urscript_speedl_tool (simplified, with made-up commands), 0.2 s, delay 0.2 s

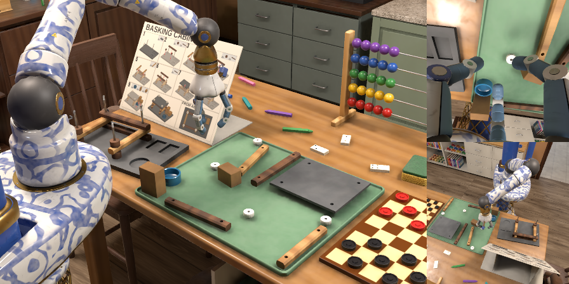R -42 713 1401, -1 100 -1, 51 -1 -86, 46, tips 0 -31 147, 27 15 146, -27 16 147. Base. Camera 840, -2 48 88, 100 4 0

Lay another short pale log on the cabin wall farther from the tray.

speedl(in_tool([0.125, 0.154, 0.078, 0.01, -0.01, -0.74]), a=5)
rq_move(172)
set_thumb([0.000, 0.000, 0.000])
set_index([0.000, 0.000, 0.000])
set_middle([0.000, 0.000, 0.000])
set_base([0.000, 0.000, 0.00])
